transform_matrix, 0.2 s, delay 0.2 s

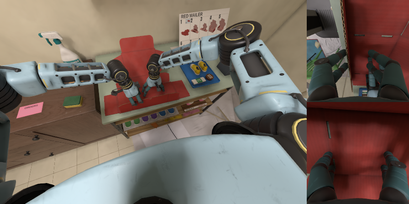R 490 -113 14, 1 0 -100, -3 100 0, 112, tips 19 -66 131, 19 67 131, -19 67 131, -19 -66 131. L 426 5 69, -3 -24 -97, 100 -1 -3, 46, tips 19 31 131, 19 -31 131, -19 -31 131, -19 30 131. Base. Head -17 61. Camera 114 23 572, 46 -17 -87, -30 -95 3
right matrix: -0.999 -0.031 0.007 0.490 -0.031 1.000 -0.001 -0.113 -0.007 -0.001 -1.000 0.014; gripper: 0.112; thumb: 0.019 -0.066 0.131; index: 0.019 0.067 0.131; middle: -0.019 0.067 0.131; ring: -0.019 -0.066 0.131
left matrix: 0.004 1.000 -0.029 0.426 0.971 -0.011 -0.239 0.005 -0.240 -0.027 -0.971 0.069; gripper: 0.046; thumb: 0.019 0.031 0.131; index: 0.019 -0.031 0.131; middle: -0.019 -0.031 0.131; ring: -0.019 0.030 0.131
base: 0.000 0.000 0.000
head: -0.305 1.071

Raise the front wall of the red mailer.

right matrix: -0.999 -0.042 0.000 0.488 -0.042 0.999 -0.002 -0.114 0.000 -0.002 -1.000 0.006; gripper: 0.102; thumb: 0.019 -0.063 0.132; index: 0.019 0.062 0.134; middle: -0.019 0.062 0.133; ring: -0.019 -0.063 0.133
left matrix: -0.006 0.998 -0.067 0.457 0.962 -0.012 -0.272 0.010 -0.272 -0.067 -0.960 0.054; gripper: 0.031; thumb: 0.019 0.030 0.130; index: 0.019 -0.026 0.130; middle: -0.019 -0.024 0.130; ring: -0.019 0.030 0.132
head: -0.302 1.069
